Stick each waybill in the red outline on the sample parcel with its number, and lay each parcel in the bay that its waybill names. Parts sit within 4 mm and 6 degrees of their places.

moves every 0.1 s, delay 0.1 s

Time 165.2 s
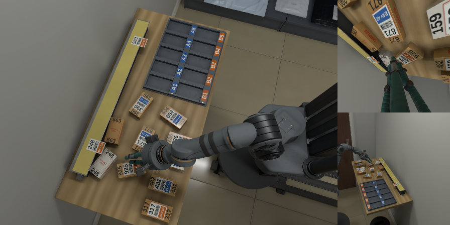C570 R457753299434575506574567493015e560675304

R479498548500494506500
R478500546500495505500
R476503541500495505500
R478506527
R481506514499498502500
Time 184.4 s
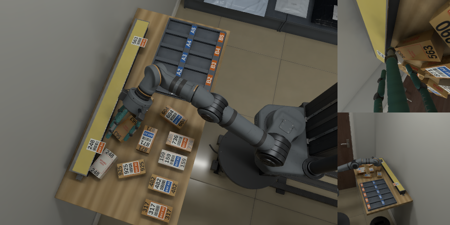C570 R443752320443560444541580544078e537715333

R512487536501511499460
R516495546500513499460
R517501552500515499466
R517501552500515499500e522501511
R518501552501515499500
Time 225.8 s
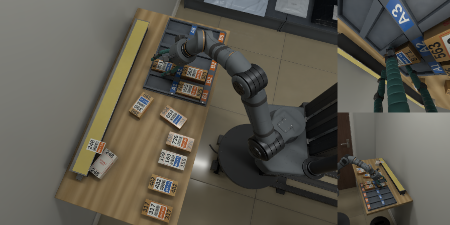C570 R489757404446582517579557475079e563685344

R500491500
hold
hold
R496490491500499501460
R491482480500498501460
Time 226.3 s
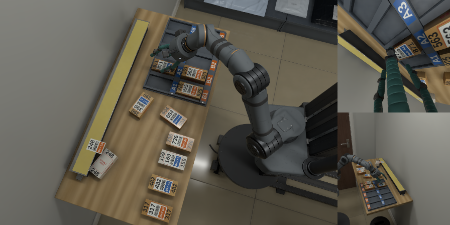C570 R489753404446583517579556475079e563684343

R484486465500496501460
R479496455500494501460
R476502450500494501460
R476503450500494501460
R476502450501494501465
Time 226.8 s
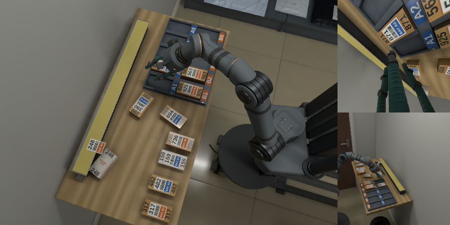C570 R479749383443581512579558482046e562682331

R477502450501494501500
R477502449500493502500e497504479
R477502450500493502500
R477502450500494501500
R477503450500494501500
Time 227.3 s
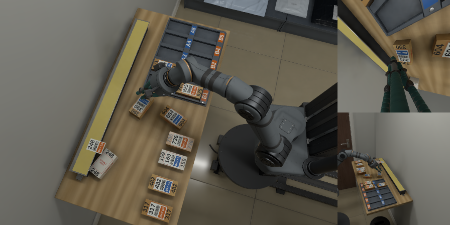C570 R466750356440580506580560492016e560683320

R477503450500494502500
R477502449500494502500
R477501449500493502500
R476502450500493501500
R477503450499494501500
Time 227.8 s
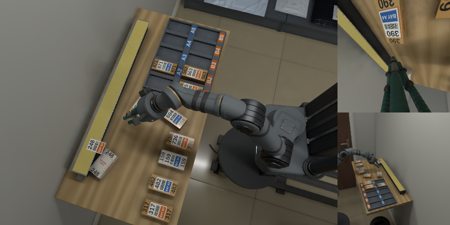C570 R455751332438579500579562501016e556684313

R477502450499494502500
R477502450500494502500
R476502451500494502500e483515483
R475504454500494502500e481518484
R475505459499494502500
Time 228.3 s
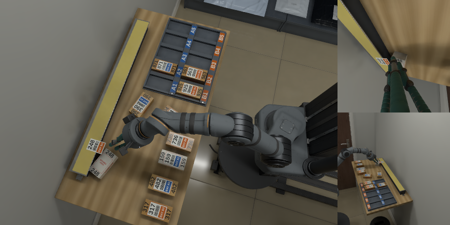C570 R441753303437578492577563510016e545692302

R477506471
R480507484500498501500
R488504493
hold
hold
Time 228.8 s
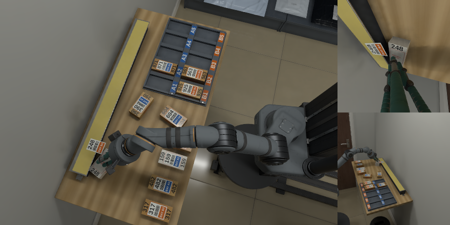C570 R431756292437577489576564514016e537698300

hold
hold
R494504500
R490508499
R491510499
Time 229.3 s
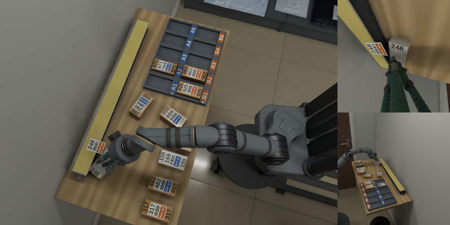C570 R431756291437577489575564514016e536698300

R498509499
R509504496
R516501494
R512497496
R504493499
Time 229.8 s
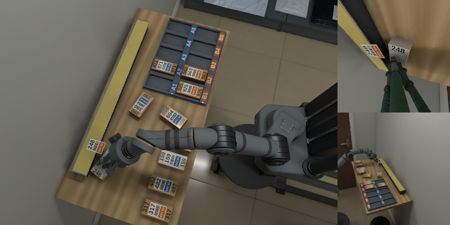C570 R432759290436576489575565514016e538699299

R500486501
R500483500
R500487500
hold
hold
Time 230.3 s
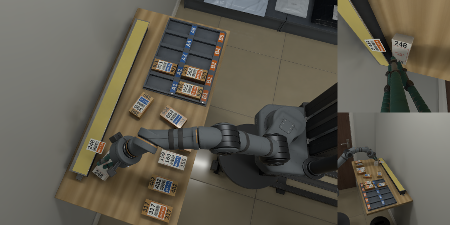C570 R433753289437577489575564514016e539696299

hold
hold
R503490504499495502540
R507481508499489504540
R509476512498486505540
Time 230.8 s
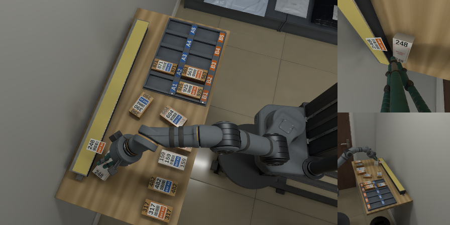C570 R434749291435575484572567519021e541693301

R509480511498484505540
R508487510498484505540
R508494511497484505540
R508501511496484505538
R508508511496483505500
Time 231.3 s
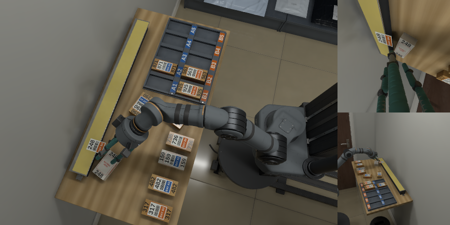C570 R439743297436567462558574534064e543690312

R508517510497484505500
R508522509497484505500e490518521
R508522508497486504500
R506518507497489503500
R504511504498494502500
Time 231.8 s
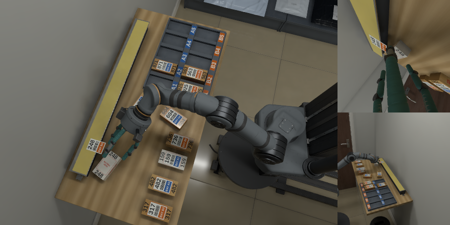C570 R443753301444559442541581542084e539698323

hold
R501500499
hold
hold
hold
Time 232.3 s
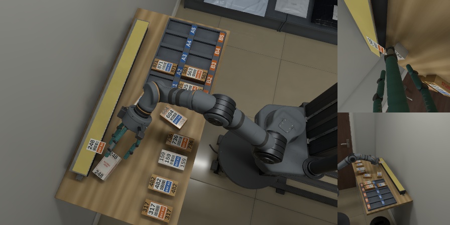C570 R443754302444558441540581543084e538699324

hold
R495506494
R489512489
R486515486
R486513487500500500500
R489512488
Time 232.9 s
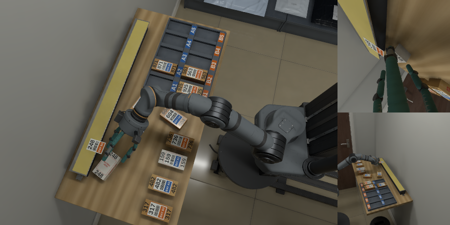C570 R439759297445559441540581543084e534703322

R490511489
R494507493
hold
hold
hold
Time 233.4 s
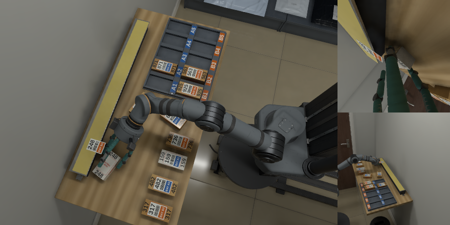C570 R435762294444558441540581543084e532705321

R499500500500500500480
hold
hold
hold
hold
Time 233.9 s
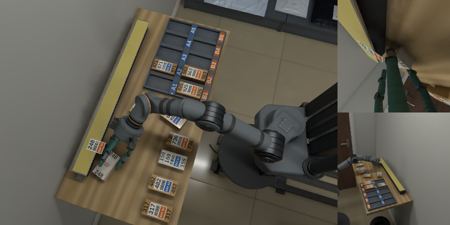C570 R435762294444558441540581543070e531705321

hold
hold
hold
R500500500500500500506
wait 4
R505499499
R508497497
R506494498
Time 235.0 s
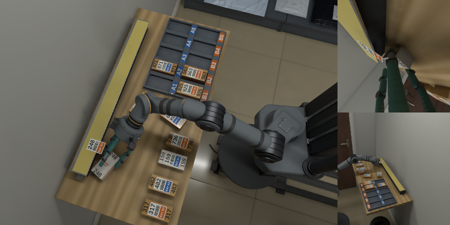C570 R436762294444558441540581542067e533704320

R503492499
R502483502
R505476505500498500500
R512479511500492500500
R519488517500486500500
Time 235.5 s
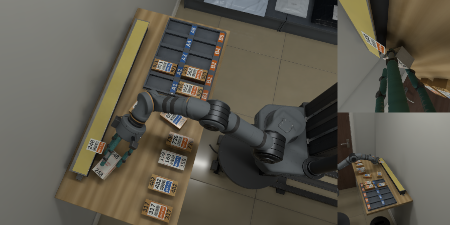C570 R439754294446559440539581544067e535700322

R524496522499483500500
R527500523499482500500
R528502523499482499500
R528503524500482499500
R528503524500482500500
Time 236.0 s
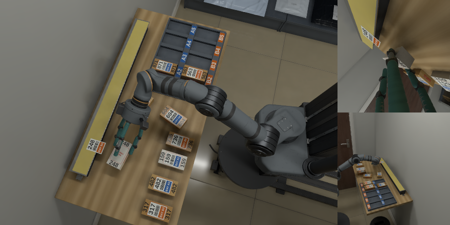C570 R453752306466559427525581553067e531701337

R528503524499482500500
R529503524499482499500
R529503525499482499500
R529503525500482500500
R528504524500482500500
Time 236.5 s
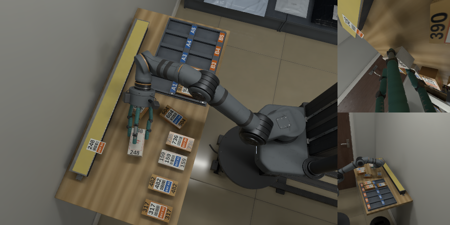C570 R468754319491559419507581558067e526704352

R523508520499485499500
R516511514499489499500
R509508507499493500500
R504503502500497500500
hold
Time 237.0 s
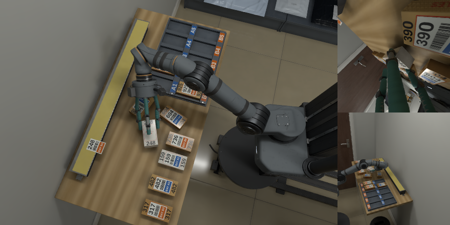C570 R477757326508558419495581558067e524707360

hold
hold
R500504500500496500500
R500509501500493500500
R500511501
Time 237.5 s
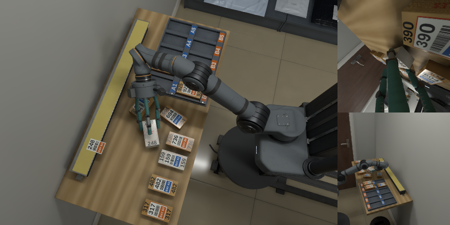C570 R477759326512559420492581558067e521710361

R500509501499499500500
R501506500
R500505500
hold
R500502500
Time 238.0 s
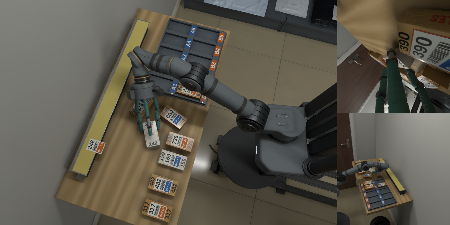C570 R477762327513558419491582557067e521712362

hold
hold
R500502500501499500512
hold
R500501500500500500500
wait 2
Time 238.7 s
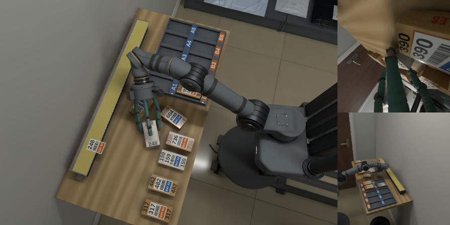C570 R477762327513558420491581557079e520712362

hold
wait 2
R500482500
R500468500
R500474500
hold
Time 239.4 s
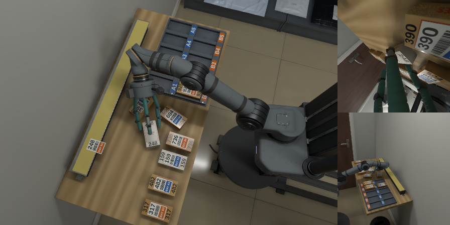C570 R477756327513558420491581558079e521710362

hold
R500501500
hold
hold
R497493498500504500460
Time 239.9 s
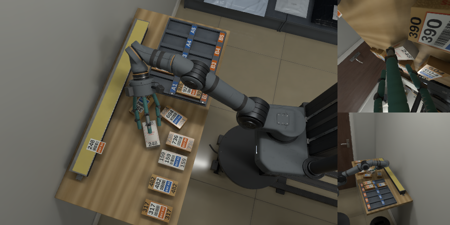C570 R477753326513558420491581557079e521710363

R493486495500508500460
R491487492501513500460e513484482
R490494492501517500460
R489498491501519500461
R488498491502519500500
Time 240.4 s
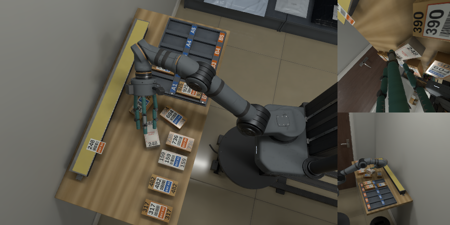C570 R473749323496558419504581558052e529702354

R488499492502518500500
R488500491502518500500
R487501492501519500500
R488501492501519500500
R488501492502518500500
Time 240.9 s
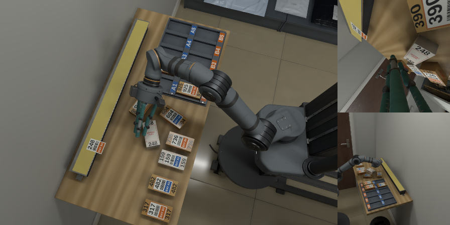C570 R466749319469560426524580555026e539695341

R488500492502518500500
R488500492501519499500
R488500492501519499500
R488500492502519500500
R488501493502519500500
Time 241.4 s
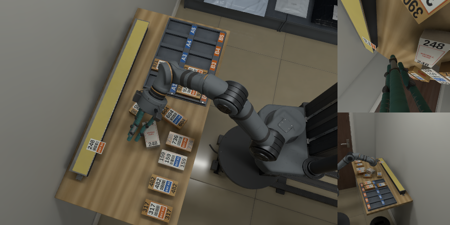C570 R459749314447562442542579545026e549689327

R489501493501519499500
R489501493501519499500
R489501493501518499500e515496475
R489500492502518499500e512497475
R488500493502519499500
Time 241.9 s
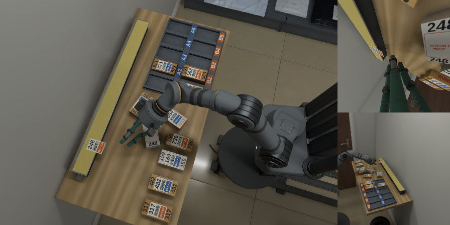C570 R453750311432563464557577529026e557686314

R489500492501519499500
R489501492501519499500
R489501492501519499500
R490501493501516500500
R491500494500514500500
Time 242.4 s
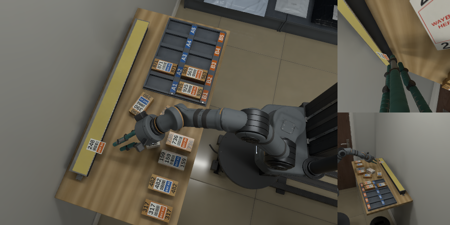C570 R448750307425565490565576509026e558683303

R491501495500513499500
R491501494500514499500
R491501494500514500500
R491502495500516500500
R490504499500518499500
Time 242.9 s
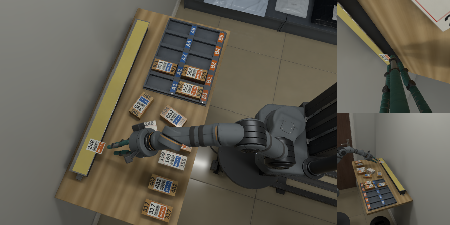C570 R443751303425566508566575493026e554688295

R487506501500517500500
R484509501500512500500
R486508501500506500500
R493505501
R499501500
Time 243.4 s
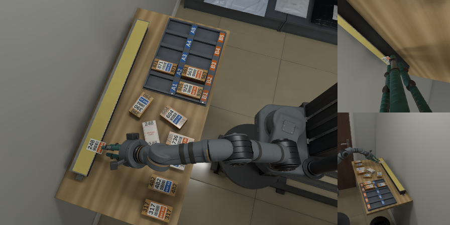C570 R436754303430567523564574479026e547697290

R501499500
hold
hold
hold
hold
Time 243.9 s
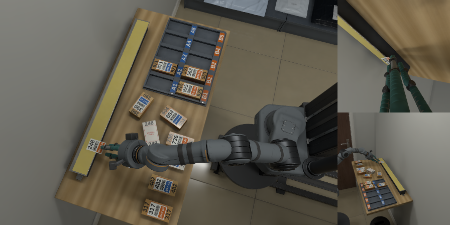C570 R436754303429567523564574479026e547697290

R495505502
R490509504
R487508505
R488502503
R491495503
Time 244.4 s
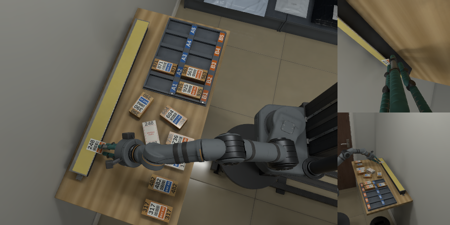C570 R431757305429567523564574479026e542700292

R494492502
R494492502
hold
R498502500
hold
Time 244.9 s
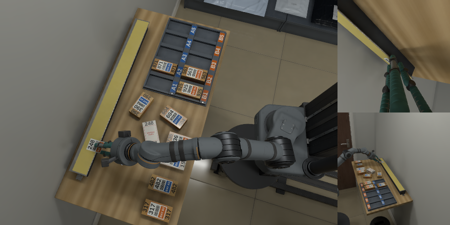C570 R429755306429567523564574479026e540700293

hold
hold
hold
R500500500500500500474
hold
hold
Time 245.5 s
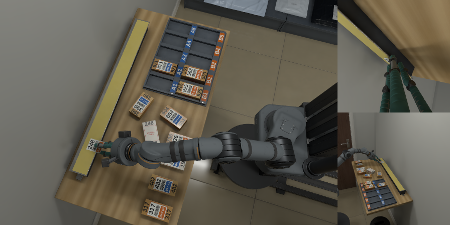C570 R430755305429567523564574480020e541700293

hold
hold
hold
hold
hold
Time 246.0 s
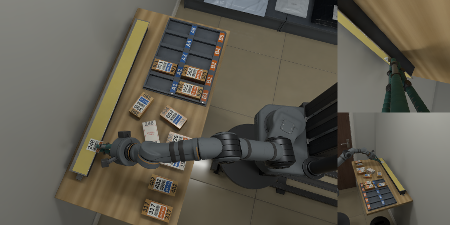C570 R429755305429567523563575480005e540700293

hold
hold
R501492501
R500484501
R504475502
R508471502500501500500
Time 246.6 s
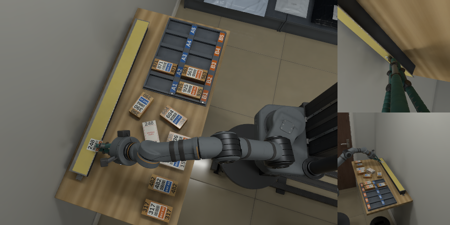C570 R429750306429567523564574479005e541697293

R514477505499507498500
R518485507499513496500
R522493508498516495500
R526498510498518495500
R528501512498518496500
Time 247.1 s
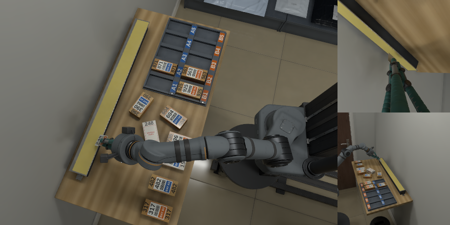C570 R438741309438571533562570466004e543694291

R528502511497518496500
R528503511497519495500
R528503511497519495500
R528504511496518496500
R528503511496518496500
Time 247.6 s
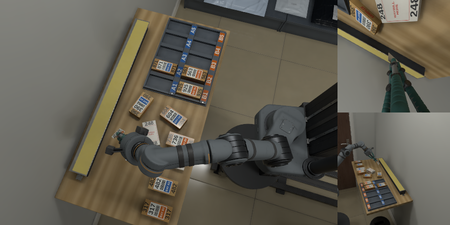C570 R453742314456577546552564443004e543693290

R528502511496518496500
R528503511496518496500
R529503511496518497500
R530503510496517497500
R530504509495517497500
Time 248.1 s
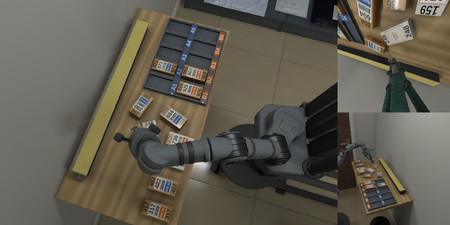C570 R468743320476583551534556424004e543692291

R527507508495517498500
R518512503497512498500
R509516496498507499500
R504516491
R503513490
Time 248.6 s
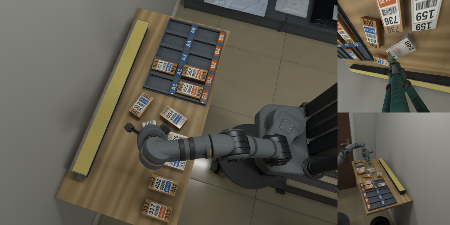C570 R478749321489587549518550415004e544692292

R502507494
R500502498
hold
R500500500
hold
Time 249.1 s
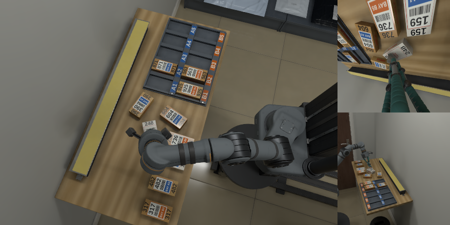C570 R479751319489587549518550415004e545693290

hold
R500505498496502499500
R500510497492503498500
R499510499489503497500
R500508501488502498500
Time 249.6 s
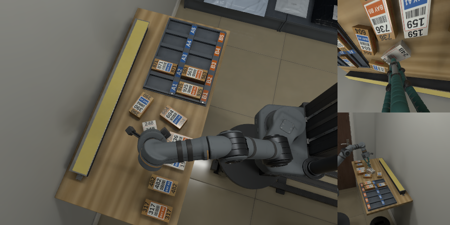C570 R479754318492590543516543411004e543693292

R500508500488501498500
R500507499490501499500
R500507499493500499500
R500508499496500499500
R500509499499500497500
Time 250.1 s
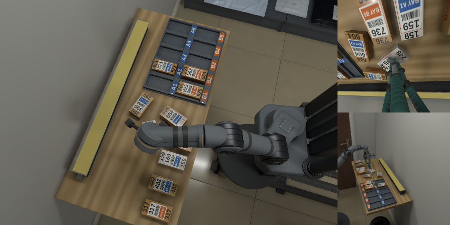C570 R479758317496596526516526405004e540693299

R500508500501500495500
R500506500501500496500
hold
hold
hold
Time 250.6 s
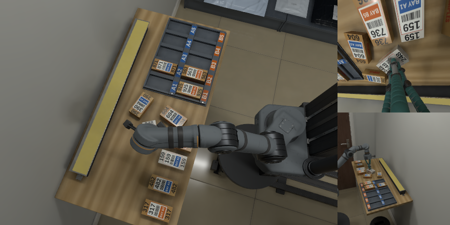C570 R479760317500596527517527405004e537695300

R499503500499500499512
hold
hold
hold
hold
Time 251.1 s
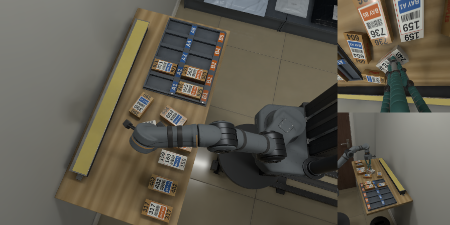C570 R479760317500597526517526405017e537695300

hold
R501502500500501503500
R501502501499501508500
R502502501499500509500
hold
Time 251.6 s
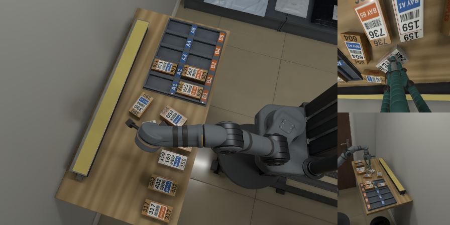C570 R479760317492597525515526404017e544693299

R500502501500500501500
hold
hold
hold
R499503501501500500512
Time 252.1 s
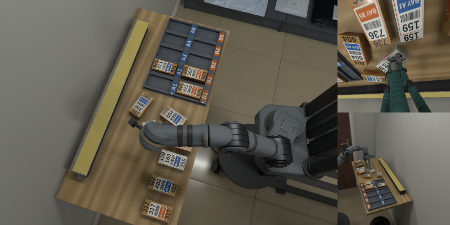C570 R479760317491597524514525404017e545692299

hold
hold
R500503501500500500500
hold
hold
